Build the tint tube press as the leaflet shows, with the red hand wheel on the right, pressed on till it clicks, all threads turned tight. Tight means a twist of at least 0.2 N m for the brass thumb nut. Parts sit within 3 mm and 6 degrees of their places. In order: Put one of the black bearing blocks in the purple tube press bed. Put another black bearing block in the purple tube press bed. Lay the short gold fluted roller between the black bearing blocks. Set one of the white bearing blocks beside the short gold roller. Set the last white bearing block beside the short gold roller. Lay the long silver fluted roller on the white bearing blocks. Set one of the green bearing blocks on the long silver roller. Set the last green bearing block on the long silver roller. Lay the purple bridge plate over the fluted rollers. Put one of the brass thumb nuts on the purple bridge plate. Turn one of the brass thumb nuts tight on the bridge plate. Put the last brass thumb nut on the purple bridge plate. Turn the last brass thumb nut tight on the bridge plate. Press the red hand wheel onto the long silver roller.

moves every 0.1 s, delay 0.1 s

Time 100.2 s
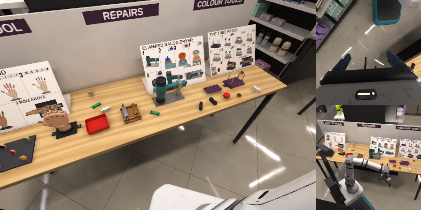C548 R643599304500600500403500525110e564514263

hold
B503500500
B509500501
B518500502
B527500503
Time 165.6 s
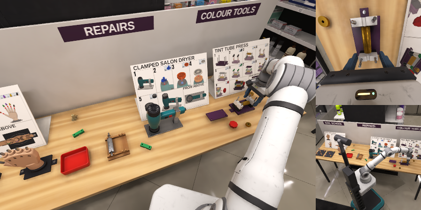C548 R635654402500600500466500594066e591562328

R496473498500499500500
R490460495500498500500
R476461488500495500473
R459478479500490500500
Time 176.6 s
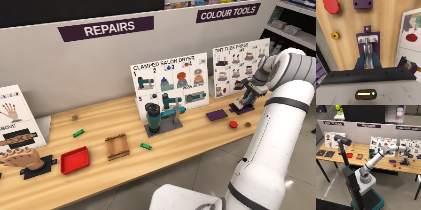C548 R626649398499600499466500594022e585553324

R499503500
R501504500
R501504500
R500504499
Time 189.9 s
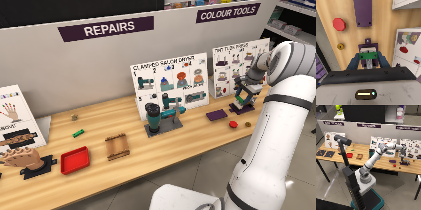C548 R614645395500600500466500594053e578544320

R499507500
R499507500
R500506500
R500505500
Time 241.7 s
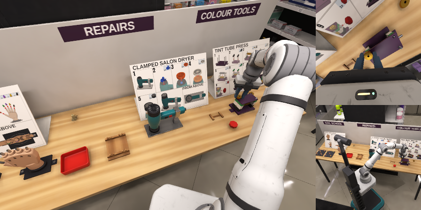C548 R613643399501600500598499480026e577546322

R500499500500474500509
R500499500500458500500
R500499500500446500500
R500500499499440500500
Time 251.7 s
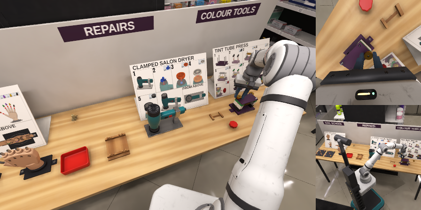C548 R613643399501600500407500538026e577546322

R501499500500532500500
R501499500500532500500
R501499500501532499500
R501499500501533499500
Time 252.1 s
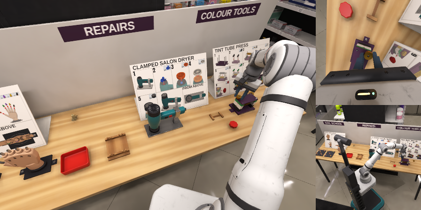C548 R613643399500600500433500574026e578546322

R501499500501533500500
R501499500500532500500
R501499500500532500500
R501499500501533500500
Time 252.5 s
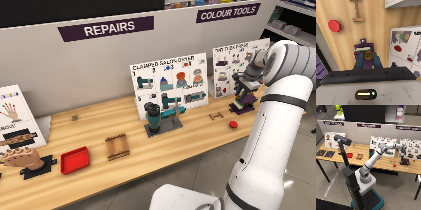C548 R613643399500600500474500596026e577546322

R501499500501533499500
R501499500500532499500
R501499500501532500500
R501499500501533500500
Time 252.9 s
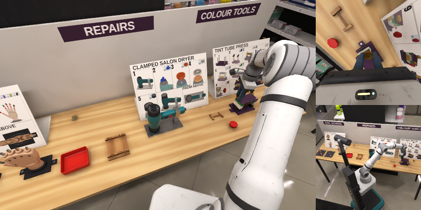C548 R613643399501600500520500598026e577546322

R501499500501533500500
R501499500500532499500
R501499500500532499500
R501499500501532499500
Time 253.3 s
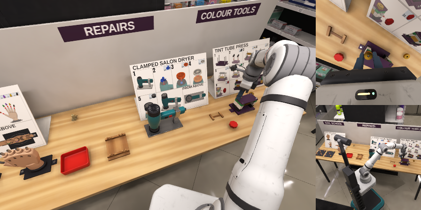C548 R613643399500600500557500582026e578546322

R500499500501533500500
R500499500501533500500
R500499500500532500500
R500500500500491500500
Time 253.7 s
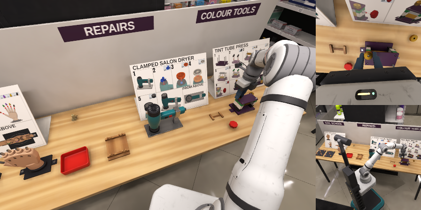C548 R613643399500600500590499544026e577546322

hold
hold
hold
hold
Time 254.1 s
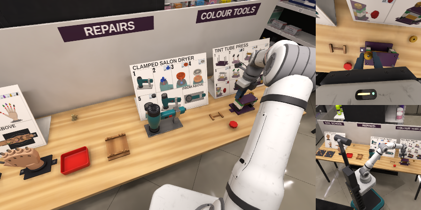C548 R613643399500600500586499550025e577546322

R500500500500511500500
R500500500500523500500
R500500500500529500500
R500500499500529500500
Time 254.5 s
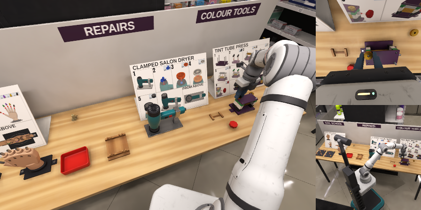C548 R613643399500600500594500533026e577546322

R500500499500527500500
R500500500500523500500
R500500500500518500500
R500500500500514500500
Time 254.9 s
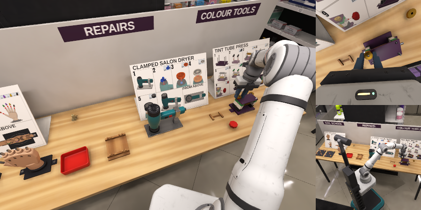C548 R613643399500600500600500499025e578546322

R500500500500509500500
hold
hold
R500500500500502500513
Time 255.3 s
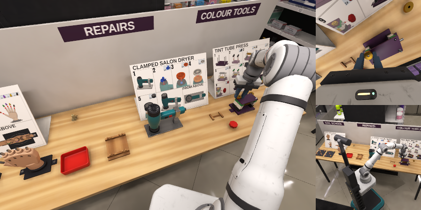C548 R613643399500600500600500490025e578546322

hold
hold
hold
hold
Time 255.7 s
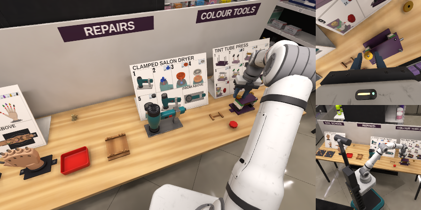C548 R613643399500600500599500489038e578546322

hold
R500498500
R497493499
R492487498500498499504
R476486494500493500500
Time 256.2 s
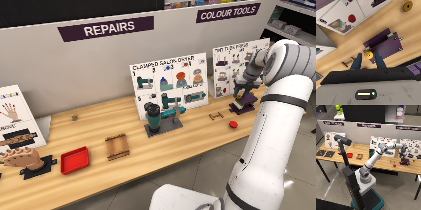C548 R612641399500600500599500489038e577546322

R459490490500487500500
R447493488500484500500
R442494487500483500500
R441495487500483500500
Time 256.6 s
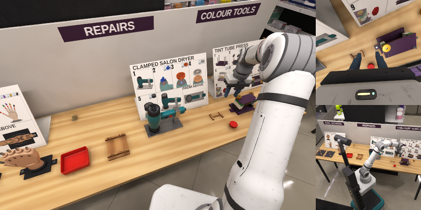C548 R595637395501600500600499507042e569538317

R441495486500483500500
R441495486500482501500
R442495487500482501500
R445495488499484500500
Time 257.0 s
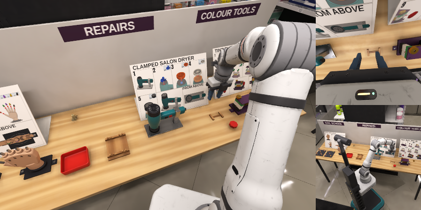C548 R571635389501600501595499532042e557531311

R449496489499486500500
R462497491500489501500
R476498494500492501500
R489499497
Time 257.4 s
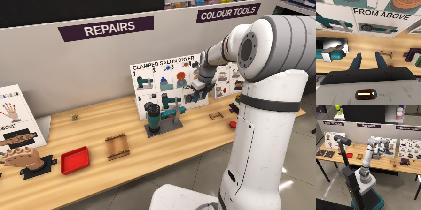C548 R552634385501600501587499549042e549527306

hold
hold
hold
B500500498
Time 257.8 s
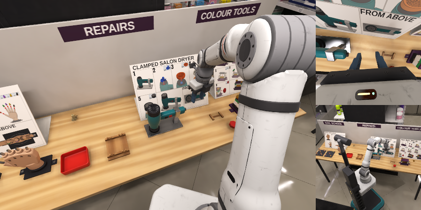C548 R550634385500600500586499550042e548527306

B500500491
B500500480
B500500466
R501500500 B500500453
B499499439
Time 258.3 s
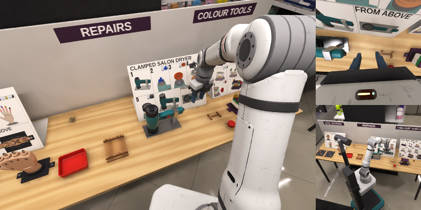C548 R551634385500600500586499550042e548527306

B500498428
R501500500 B500498417
R502500500 B500497405
B499496395
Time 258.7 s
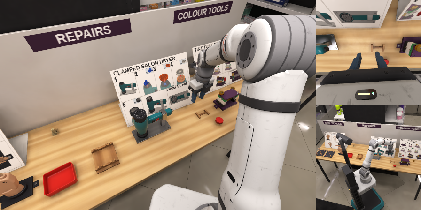C548 R551634385500600500586499550042e548527306

B500493390
B501490387
R503501501 B500491381
B498490377
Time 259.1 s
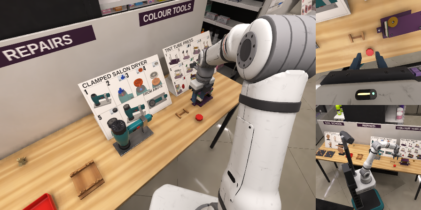C548 R551634385500600500586500550042e547527306

B499485385
B498484388
B497483388
B499479399
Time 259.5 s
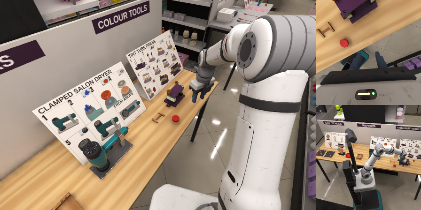C548 R551634385500600500586500550042e548527306

B498478408
B497476412
B498473429
R500501501 B496472441
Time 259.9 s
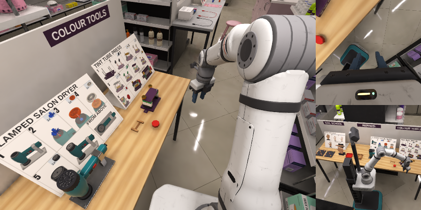C548 R552634385500600500586500550042e548526306

B495471452
B496469465
R499500500
B500467485
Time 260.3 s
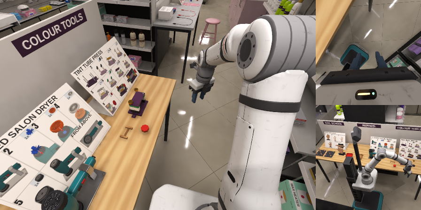C548 R551634385500600500586500550042e548527306

B509467490
R501500500 B520466499
B530468512
B537469516
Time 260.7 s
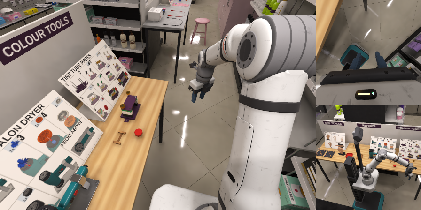C547 R551634385500600501587499550042e548527308

B542469518
R500500500 B544470518
B544470518
B541471518
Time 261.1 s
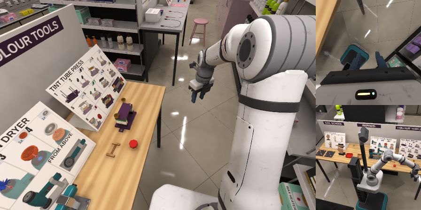C548 R551634385500600500586500550042e548527306

B535471519
B527472519
B518472519
B509472521
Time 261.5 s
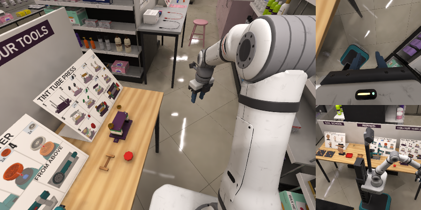C548 R550634384500600500586500550042e548527305

B503472529
B501472537
B500473547
R499500501 B500473561
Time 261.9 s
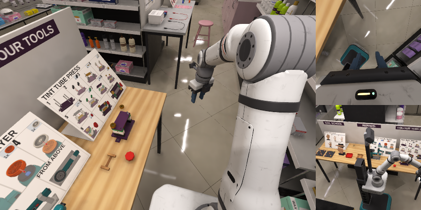C548 R551634385500600500586500550042e548527306

B501474576
B501476587
R500501500500499500500 B501477601
B501477614
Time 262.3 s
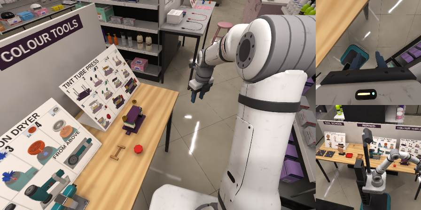C548 R550634385500600500586500550042e547527306

R498500499 B500479619
R499499500 B500482619
B499483618
B499485609
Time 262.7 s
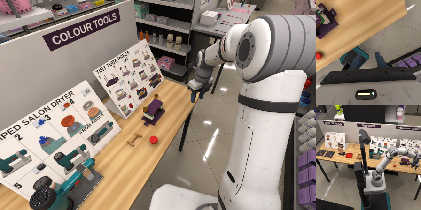C548 R550634385500600500586500551042e547527306

B500489595
B500490582
R501501500 B498490567
R503498498 B499493543
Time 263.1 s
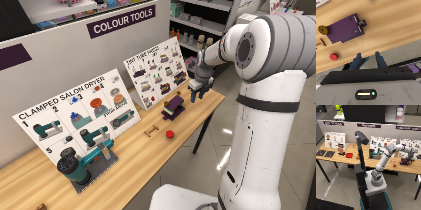C548 R550634384501600500586500551042e546527305

hold
R501501501500501500500
hold
R501499499
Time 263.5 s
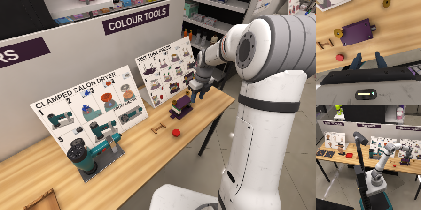C548 R550634385500600500586499551042e547527306

hold
hold
hold
hold
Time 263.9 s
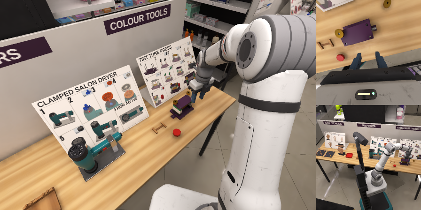C548 R551634385501600500586499550042e547526306

R500500501 B500500500
R500500506500499500500
R500502515500498500500
R499504529500496500500
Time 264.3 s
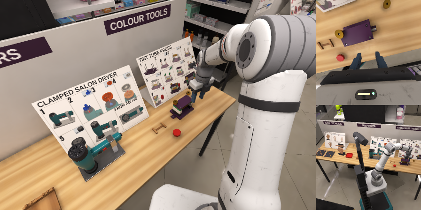C548 R551634386501600500586499551042e548527306

R499504542500495500500
R499506552500493500500
R499507555500493500500
R499508555500492501500
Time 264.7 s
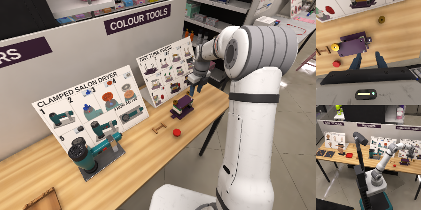C548 R550635401501600500582500557042e548535318

R500512554500492501500
R500524543501494500500
R499533529501497500500
R499530515
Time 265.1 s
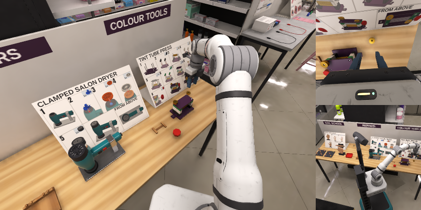C548 R550641422500600499576500565042e548553335

R500521506501499500500
R501510500
R500503499500500500500
hold
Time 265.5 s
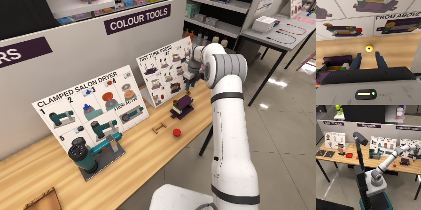C548 R550651426500600500575500566042e548560339

hold
hold
hold
hold
R500506501
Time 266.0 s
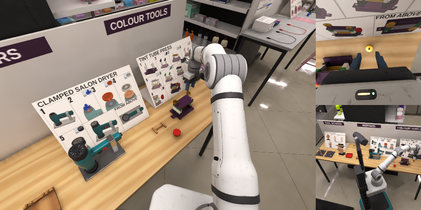C548 R550651426500600500575500566042e548560340

R499513503
R499521504
R499524503
R500522501
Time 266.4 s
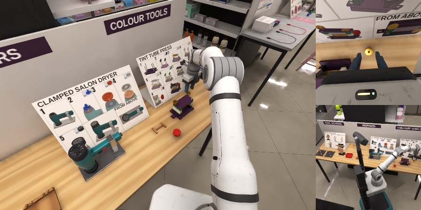C548 R549655427500600500575500566042e548563341

R500517500
R500509500
hold
R500499500
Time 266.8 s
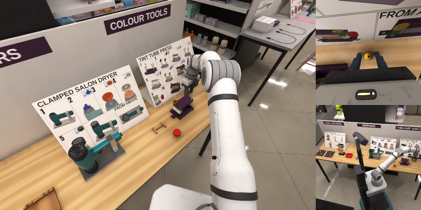C548 R549663428500600500575500566042e548567343

hold
R500500500500500500472
hold
hold
hold
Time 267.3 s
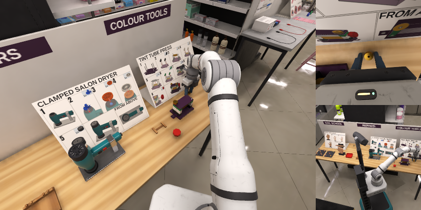C548 R549663428500600500575500566031e548567343

hold
hold
R500498500
R500492500
R500482500
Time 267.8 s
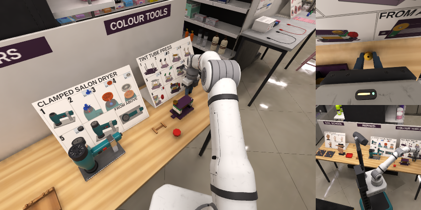C548 R549663428500600500575500566025e548567343

R500466499
R500454497500498500500
R499454491500490500500
R498465484500481500500
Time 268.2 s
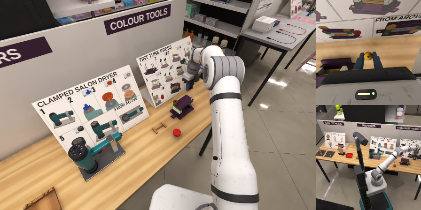C548 R549651427500600500575500567025e548561340

R498478479500472500500
R498487476499465500500
R498493473499461500500
R497495472500461500500
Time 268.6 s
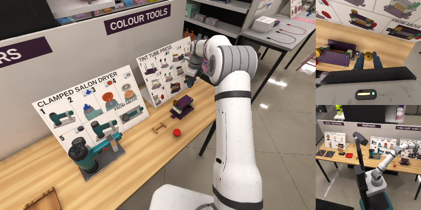C548 R549640421500600501552499586025e547550332

R497495471500461500500
R497494471500461500500
R498495472499461500500
R498495472499462500500
